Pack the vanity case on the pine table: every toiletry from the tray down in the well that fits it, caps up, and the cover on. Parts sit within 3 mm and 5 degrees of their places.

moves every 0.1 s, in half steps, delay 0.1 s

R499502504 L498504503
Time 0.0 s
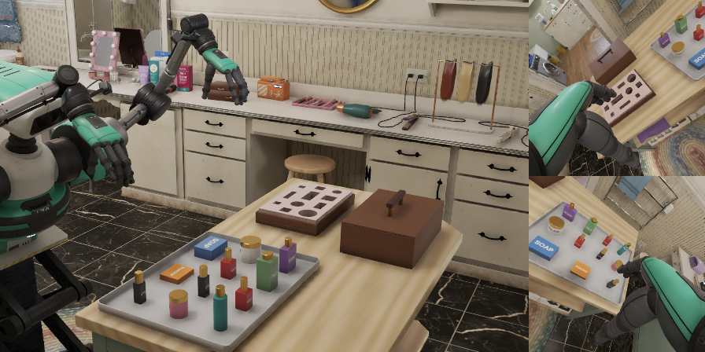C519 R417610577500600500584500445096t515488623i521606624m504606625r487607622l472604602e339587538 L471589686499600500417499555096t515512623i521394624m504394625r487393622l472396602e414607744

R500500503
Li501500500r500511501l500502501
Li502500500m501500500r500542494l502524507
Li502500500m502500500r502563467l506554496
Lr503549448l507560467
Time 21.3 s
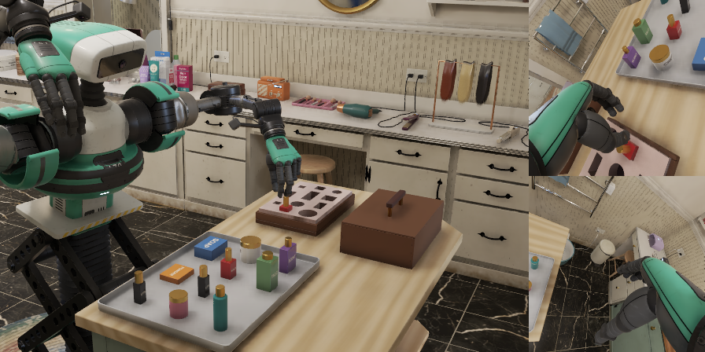C519 R417562507500600500563500422096t515488623i521606624m504606625r487607622l472604602e345578528 L511639636503600497459504591037t515479625i524427626m506427626r490460565l478461557e474603739

L458508393500490503500l501500502e575476413
L458514395500490503500l501500501e567472408
L460520397502490501500
L460528399500490503500
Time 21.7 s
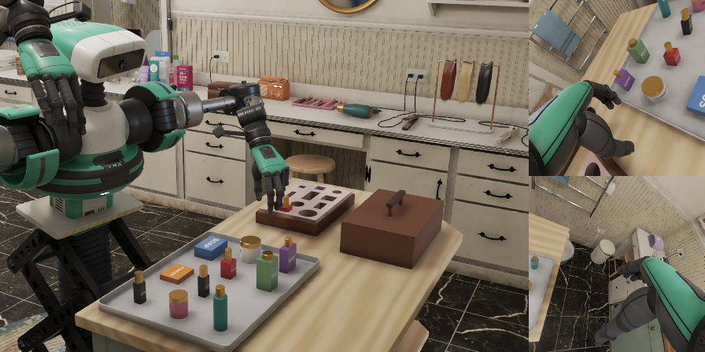C519 R417562507500600500563500422096t515488623i521606624m504606625r487607622l472604602e345578528 L502639614502600498453503588065t515493625i524413626m506413626r490460566l479461559e489599721

L464538409500492503500
L471546426500494503500
L482542453499496502500
L492534480
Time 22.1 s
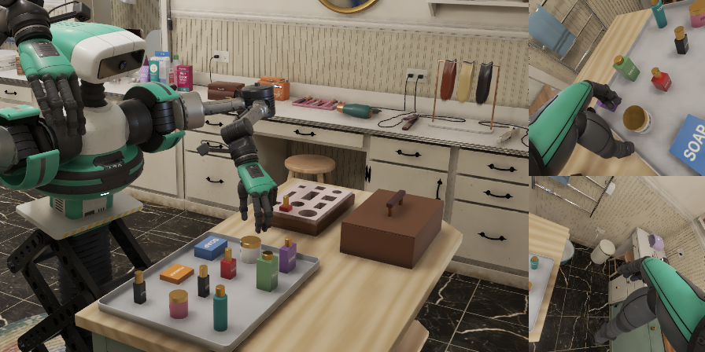C519 R417562506500600500563500423096t515488623i521606624m504606625r487607622l472604602e345578528 L495646596500600500448500585066t515494625i524413626m506413626r490460566l479461559e498597701

L499522494
L502510501500500500500
L503504500
hold
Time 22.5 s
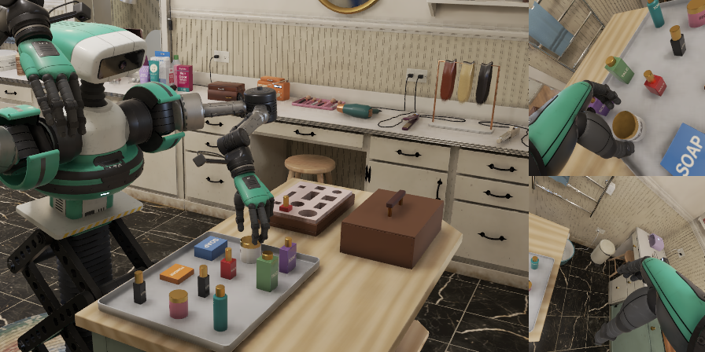C519 R417562507500600500563500423096t515488623i521606624m504606625r487607622l472604602e345578528 L494650593500600499447500585066t515494625i524413626m506413626r490460566l479461559e499599698

L501506498
L503516500
L503526500i500501500m500503500
L503530500t500494500i500507500m500508500
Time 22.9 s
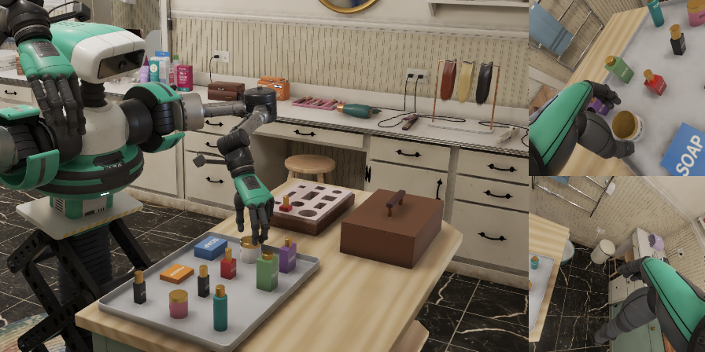C519 R417562507500600500563500423096t515488623i521606624m504606625r487607622l472604602e345578528 L494651593500600499447501585066t515494625i524413626m506413626r490460566l479461559e499599698

L501526498t500490500i500511500m500512500
L501518498i500510500m500505500
Lt500492500i500505500m500505500
Lt500502500m500501500
